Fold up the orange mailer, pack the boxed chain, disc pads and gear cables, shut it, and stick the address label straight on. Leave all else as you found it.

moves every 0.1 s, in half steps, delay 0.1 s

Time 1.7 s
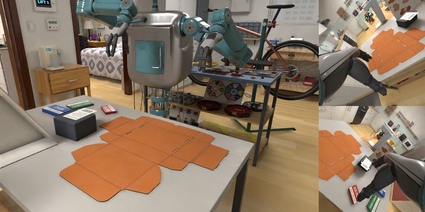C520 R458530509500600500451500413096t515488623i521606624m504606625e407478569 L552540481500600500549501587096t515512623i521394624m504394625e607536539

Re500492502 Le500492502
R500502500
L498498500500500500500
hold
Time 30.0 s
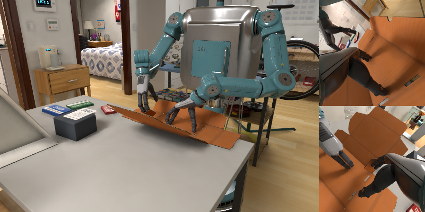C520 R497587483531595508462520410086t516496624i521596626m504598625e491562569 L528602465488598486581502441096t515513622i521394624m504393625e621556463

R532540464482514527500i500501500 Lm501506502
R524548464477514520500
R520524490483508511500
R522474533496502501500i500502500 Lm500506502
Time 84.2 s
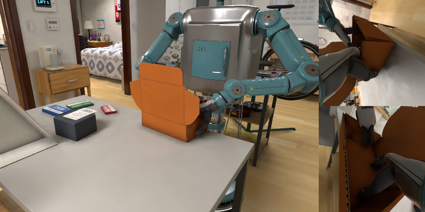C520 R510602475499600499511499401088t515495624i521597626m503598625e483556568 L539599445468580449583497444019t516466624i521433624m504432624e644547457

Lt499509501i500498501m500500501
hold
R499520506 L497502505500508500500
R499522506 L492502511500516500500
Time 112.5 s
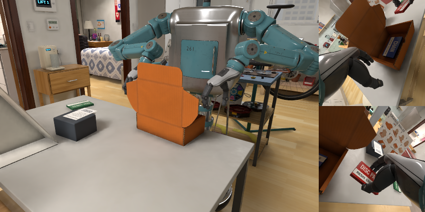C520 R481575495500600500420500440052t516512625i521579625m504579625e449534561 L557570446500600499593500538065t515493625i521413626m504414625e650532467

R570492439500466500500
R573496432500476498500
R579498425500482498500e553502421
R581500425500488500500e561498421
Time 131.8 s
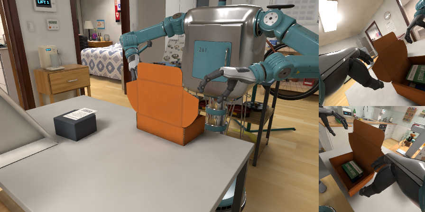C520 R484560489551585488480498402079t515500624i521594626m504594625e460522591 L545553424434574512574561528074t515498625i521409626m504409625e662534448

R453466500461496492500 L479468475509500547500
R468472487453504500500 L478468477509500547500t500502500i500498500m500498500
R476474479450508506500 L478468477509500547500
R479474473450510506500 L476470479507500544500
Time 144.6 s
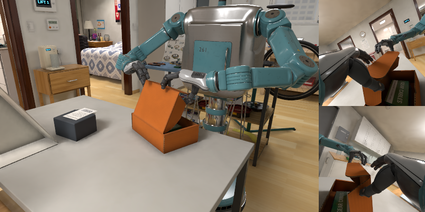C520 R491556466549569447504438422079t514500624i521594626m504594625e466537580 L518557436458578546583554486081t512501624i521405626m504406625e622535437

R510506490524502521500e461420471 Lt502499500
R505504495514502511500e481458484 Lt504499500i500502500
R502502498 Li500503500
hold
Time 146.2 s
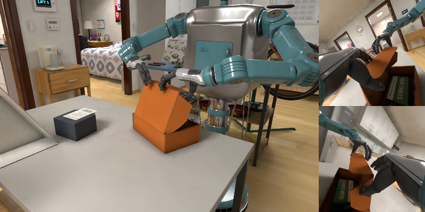C520 R492558465539582458509451413079t515500625i521594626m504594625e467529577 L518557437460582542585550484081t515502624i521406625m504406625e625534429

R514500491500492500500 L522502504500492500500t500496501 B504511478
R514500491500492500500 L522502503500492500500 B504511478
R514500491500492500500t501502500 L523502505500492500500 B504512478
R514502493500492500500 L522502504500492498500 B504512478
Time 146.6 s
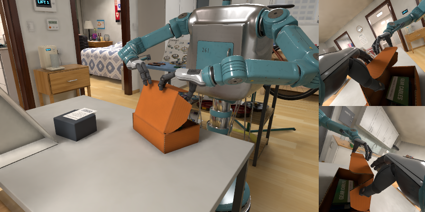C520 R492558465539582457509451414079t515500624i521594626m504594625e473530577 L517557437460581542585550484080t515501625i521406626m504406625e627533422

R514500491500492500500 L522502503500492498500t500496500 B504511478
R512500492500492500500 L522502503500494500500 B504510479
R512500492498492500500 L520502504498494500500 B504510480
R512500492498492500500t500502500 L518502504498494500500e523486497 B503509482
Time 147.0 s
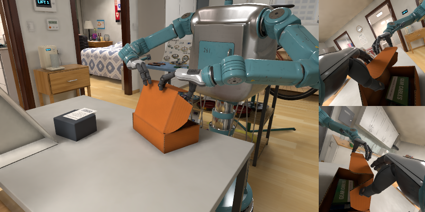C520 R492558465538582457509451413079t516500624i521594626m504594625e477532577 L517557437460581543585550484079t515500624i521406626m504406625e627532415

R510502492500494500500 L516502503500494500500i501504500e521486496 B503508484
R508500493500494500500 L514502503500496500500 B502507486
R507500495 L512504502500496498500 B502506488
R505500497500498500500 L509502504 B502505491
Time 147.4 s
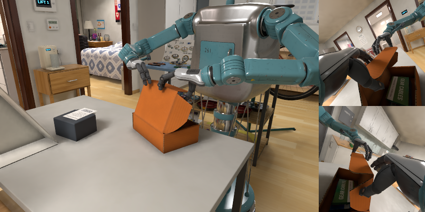C520 R492558465539582457509450414079t516500624i521594626m504594625e481532577 L517558437460581542585550483079t515500624i521406625m504406625e627529409

R503500496500498500500 L505502503500498500500 B501504493
Rt500503501 L502502502
R502500500
Rt500503501
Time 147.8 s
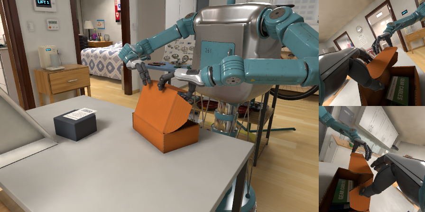C520 R491558465538582457508451413079t515499624i521594626m504594625e482532576 L517558437460581543585550484079t515500624i521406625m504406625e627529408

R500502500
Lt501498501
hold
Li500505501
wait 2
R500500500 L504496493500500500500t500499501i501502501m500497500
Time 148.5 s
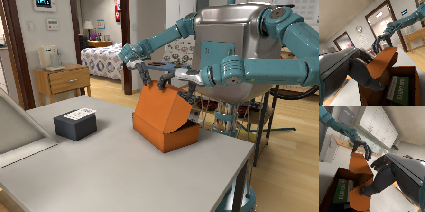C520 R492558466538582457508451413079t515500625i521594626m504594625e481532576 L517558437460581543585550484080t515501624i521406625m504406625e627529408

L510492484t500500501i501500501
L518490473t500503500i501498501m500495500
L524492462t500504499i500496500
L534496446t500504499i499496499
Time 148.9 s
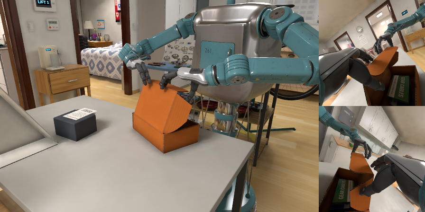C520 R491557466538582457508451413078t515501625i521594626m504594625e481532577 L520556432460581543585550484086t515503625i522403626m504401625e630528408

Rt501501500 L538498436t500501499i499499499m500501500
L522502445495506495500t500496501i499501500m500502500
L498504463492512490500t500498500i500501500
L477506475489518485500t500496500i500502500
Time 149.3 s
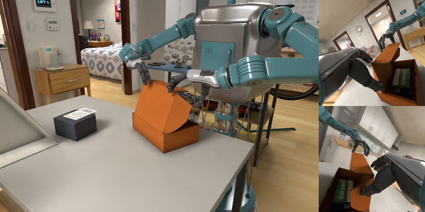C520 R491558466538582457509451413078t515500625i521594626m504594625e481532577 L525556421465584542586547479085t515502625i521403626m504402625e631527408

L469508481487520485500t500487501i500508501m500504500
L468506497485526495500t500499500i500503500
Rt501500500 L469506514485532505500t500493500i500505500m500504500
L469504522485536511500t500505499i500498499m500501500
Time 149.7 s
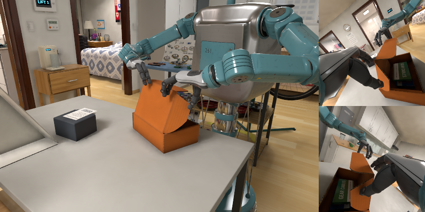C520 R491558466538582457508451413078t515501625i521594626m504594625e481532576 L519558420476589539581540458074t515496625i521409626m504406625e617528407

Rt502500500 L473502523487534512500e444502505
L483500515492522509500
hold
hold
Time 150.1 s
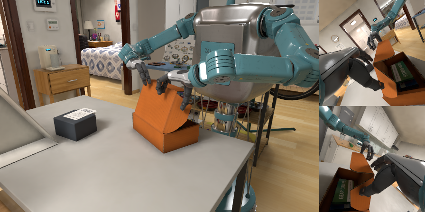C520 R491558466538582457509451413079t515500624i521594626m504594625e481532576 L515558423477590537570542443079t515500624i521406625m504407625e609529408

L500500500
R500502500502502502500 L500502502500498498500
R500504498513512515500 L500504508505488495500
R499506496521520527500 L501506515509478494500
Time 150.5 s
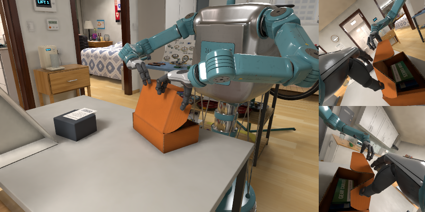C520 R491558466533585459508455411079t515500624i521594626m504594625e480530577 L515558424477590537573541446079t515500624i521406625m504406625e610529408

R499502496516516522500 L500506518511478496500
R501500494 L496504520511486498500
R504500491 L492502521506492499500
R507500487498498500500 L488500520502496498500
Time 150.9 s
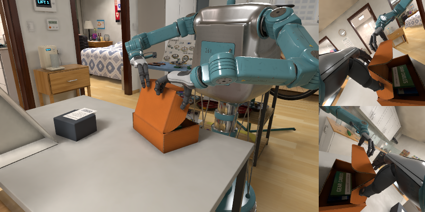C520 R491559464522591464505462408080t516499624i521594626m504594625e478524575 L514559428474588540580543457080t514501624i521406625m504406625e614530408

R512500482 L488500520498500500500
R512500482498498500500t500502500 L486500519496504499500t502499500
R507500487500498500500t500503500 L491500512t502498501
Lt503497501
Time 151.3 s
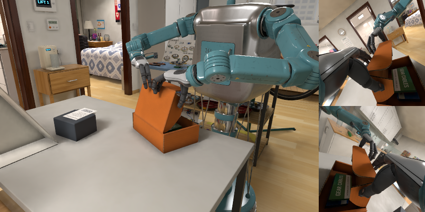C520 R493559461523590464507461408082t516497624i521594626m504594625e478524572 L512559432476589539580541456082t514503624i521406625m504406625e611530409

Rt500505501 L500500502t503496501
Lt503495501
R502504500498498502500t500505501 L502504502500502502500
R518516510493492503500t500505501 L516514513497508504500t504494501
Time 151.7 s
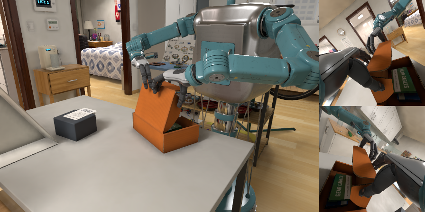C520 R493559461523590464508461408080t515499624i521594626m504594625e478524572 L512559432476589539579541455081t514502624i521406625m504406625e611531409

R535532518489484502500t500505501 L530526523494516507500
R540540523485478503500 L537532526497522514500
R537540526481476502500 L540538525502524519500
R533544527481474504500 L539544518504526519500t502495500
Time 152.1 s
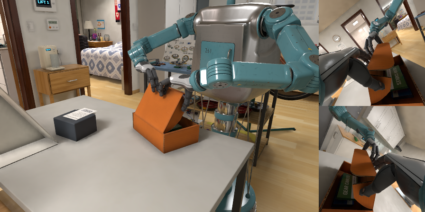C520 R500566466526587458521453414079t515500625i521594625m504594625e481532577 L519566436473587541568547444080t516501625i521406625m504406625e616535411

R527544526482476507500 L536544514503526517500e511524515
R517528516489484504500 L523528509502516511500
Lt500497500
Ri501498500 Lt499498500
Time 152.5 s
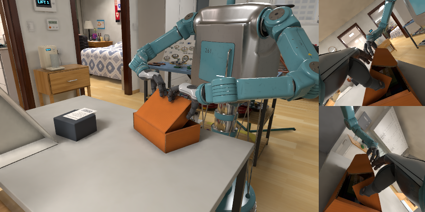C520 R504571469529584454533447422079t515501625i521595625m504594625e485539579 L524571438471584545557553437078t517499624i521405625m504406625e618538413

Rt501502500 Li501502500
R500502502t501500500i501500500m500497500 L502502498t498497500i501504500m500502500
R496500520500506500500t501506501i500495501 L517500489500492500500t498494501i500504501
R491500535500514498500 L531500478500482498500t499489501i500507501m500503500
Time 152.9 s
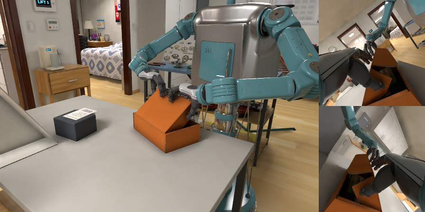C520 R504571470528584454531447421078t515501625i521595625m504592625e485539581 L525571437471584545558553439076t516498624i521406625m504408625e620538412

R496498530506522499500 L530498486497474493500
R503498515512528500500t500503500 L517496497494470491500t500495500i500503500m500501500
R507494508514528503500e483464513 L510496502492470488500t500506499m500501500
R509492506514526503500i500497500m500499500e500498510 L510494502492472488500
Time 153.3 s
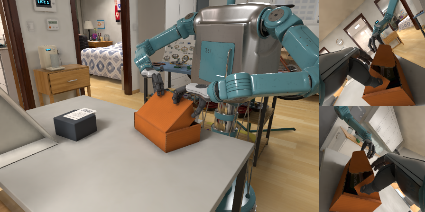C520 R504571475519588456516453413069t515507625i521591626m504591625e483532587 L529571435468588535573547450067t515491625i521409625m504410625e631533411

R509494506516528501500t500501500 L509494504492472488500t500505500i501502500m500501500
R507494506516532501500i500497500m500498500 L509494504490470488500t500501500
R505494507516534503500t500501500 L509494504491468486500t500497500i500501500
R505494507515536505500t500502500i500497500 L509494504491466486500t500492500i500504500m500502500
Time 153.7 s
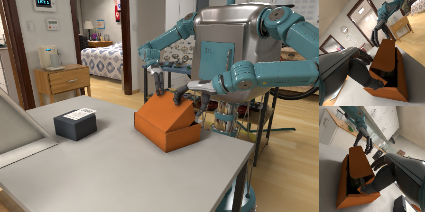C520 R505570476509593463497463407067t515508625i521590626m504589625e486539588 L531570436470593522587536465070t515495624i521410625m504410625e636526408

R505494505517536506500t500502499i500497500m500499500 L509494506493466486500
R505494505518534504500i500497500m500498500 L507494504493466486500t500502500i500502500
R505494505516534503500t500502500i500496500m500497500 L507494504491466486500t500504500i500502500m500501500e498500500
R507494506516534503500t500497500i500499500m500499500 L507494504491466486500
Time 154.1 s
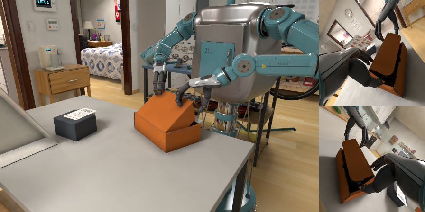C520 R506568478498596474473474407062t515510625i521587626m504587625e490545581 L533569436476597509596525486066t515492625i521411625m504412625e637524408

R505494505514526503500 L506494501492472490500i500503500e491518504
R504498503508514502500i500501499 L502498498495484495500e496532511
Le501540516
R500500500 L500500500e502544521
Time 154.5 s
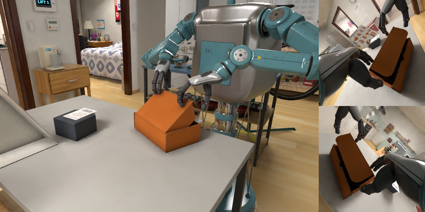C520 R506568479494598480462479410065t515507625i521587625m504587625e491547576 L534568436480598503598521498066t515493625i521413625m504412625e636529410

Li499502501e501546525
Ri500500501 Le501548527
Le498550530
R502500500504504501500i500499500m500499500 L502500500498496498500t500499500i500501500e492548531
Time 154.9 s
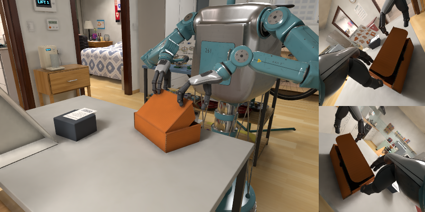C520 R506568479494598480462479410066t515507625i521588626m504587625e491547576 L534568436479598503598521498066t515493625i520413626m504412625e636539415

R504498501510518502500 L504500503496484491500t500494500i500503500m500502500
R514498493510524502500 L499500514493476492500t500493500
R532504466498516502500i500499500 L483506541498484502500i500504500m500502500
R538510453487500501500 L473510554504500511500t500504500i501500500m500499500
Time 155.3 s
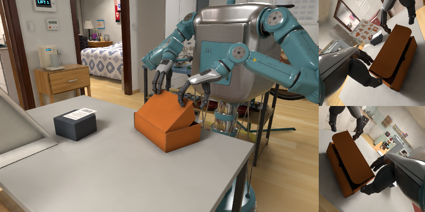C520 R509568476491598484452482414065t515507625i521587625m504586625e494550567 L533568440482598498598518509059t515488625i520414626m504414625e631547420

R523512470484484501500 L481514535507516516500m500499500
R504510493481474502500 L494514511507526518500t500506500
R495512503481470502500 L498512498507530518500i501500499
R495512503482468500500 L499510496507532518500i501501499
